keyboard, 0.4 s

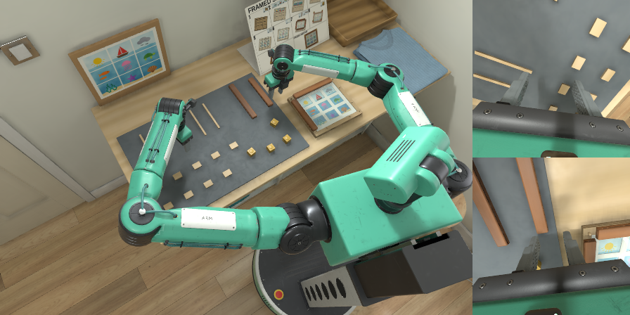R 199 1109 815, 0 100 -1, 85 0 52, 38. L -171 1059 554, 1 100 0, 69 -1 -72, 70. Base. Camera 1188, 3 91 42, 100 -3 0

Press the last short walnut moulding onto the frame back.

R> a29 f21 w20
